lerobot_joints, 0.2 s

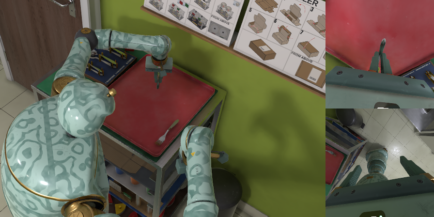R joints 132 39 -99 116 -96 110 -141, 387 -142 1151, 0 0 -100, 0 -100 0, 110. L joints 85 75 -79 97 116 -107 -53, 463 475 969, 5 7 -100, -95 30 -2, 8. Torso joints 321. Base. Camera 74 -727 2225, 22 62 -75, 96 -26 7
{"right_j1.pos": 131.8, "right_j2.pos": 38.5, "right_j3.pos": -98.9, "right_j4.pos": 115.5, "right_j5.pos": -96.1, "right_j6.pos": 110.0, "right_j7.pos": -140.5, "right_grip.pos": 100, "left_j1.pos": 85.3, "left_j2.pos": 75.4, "left_j3.pos": -79.3, "left_j4.pos": 96.6, "left_j5.pos": 116.1, "left_j6.pos": -106.6, "left_j7.pos": -52.6, "left_grip.pos": 7, "t1.pos": 320.9, "forward.pos": 0.0, "left.pos": 0.0, "turn_left.pos": 0.0}

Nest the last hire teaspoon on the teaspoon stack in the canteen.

{"right_j1.pos": 131.8, "right_j2.pos": 38.5, "right_j3.pos": -98.9, "right_j4.pos": 115.6, "right_j5.pos": -96.1, "right_j6.pos": 110.0, "right_j7.pos": -140.5, "right_grip.pos": 100, "left_j1.pos": 83.7, "left_j2.pos": 85.4, "left_j3.pos": -79.4, "left_j4.pos": 100.6, "left_j5.pos": 118.2, "left_j6.pos": -105.1, "left_j7.pos": -44.7, "left_grip.pos": 5, "t1.pos": 320.9, "forward.pos": 0.0, "left.pos": 0.0, "turn_left.pos": 0.0}
